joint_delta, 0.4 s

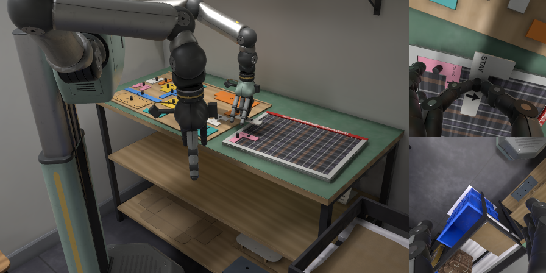R joints 3 126 -6 115 -72 32 27, 383 -501 338, 0 0 -100, 0 100 0, 126, tips 0 -75 145, 23 74 147, 0 74 147, -23 74 147. L joints 89 36 -107 84 -72 4 17, 569 229 86, -3 -4 -100, 51 86 -5, 7, tips 0 12 144, 23 -78 145, 0 -13 146, -23 -84 143. Torso joints 799. Base. Camera 425 -1391 873, -2 88 -48, 100 -1 -5

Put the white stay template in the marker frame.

R501500500500500500500500 L485430509423504515505493t500481489i500500500m500532482r500495496 B500500500
